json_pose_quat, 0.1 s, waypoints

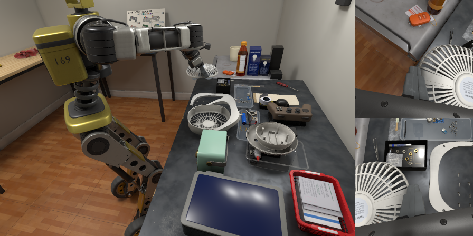R 549 8 849, 42 -23 -88, -45 -89 2, 0. L 618 186 850, 55 -16 -82, -30 -95 -1, 0. Base. Camera -18 -814 1271, 34 75 -57, 88 -46 -8
{"right": {"position": [0.549, 0.008, 0.849], "rotation": [0.067, 0.943, -0.219, 0.239], "gripper": 0.000}, "left": {"position": [0.618, 0.186, 0.850], "rotation": [0.040, 0.943, -0.147, 0.297], "gripper": 0.000}, "base": [0.000, 0.000, 0.000]}

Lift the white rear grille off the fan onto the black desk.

{"right": {"position": [0.552, 0.018, 0.805], "rotation": [0.055, 0.943, -0.218, 0.245]}, "left": {"position": [0.619, 0.185, 0.805], "rotation": [0.046, 0.942, -0.149, 0.297]}, "base": [0.000, 0.000, 0.001]}
